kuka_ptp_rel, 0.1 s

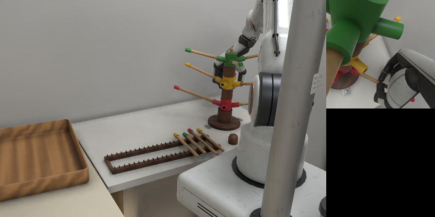R joints 49 45 74 11 68 -114, 549 -446 103, -16 -12 -98, 85 49 -20, 0, tips 24 54 155, 26 78 157, 9 64 90, -15 61 80, -31 59 73. Torso joints 539. Base. Camera -327 658 617, 70 -59 -40, -64 -77 2

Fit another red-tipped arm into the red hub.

PTP_REL {A1 -0.06, A2 -0.78, A3 1.48, A4 0.48, A5 -0.77, A6 -0.12}
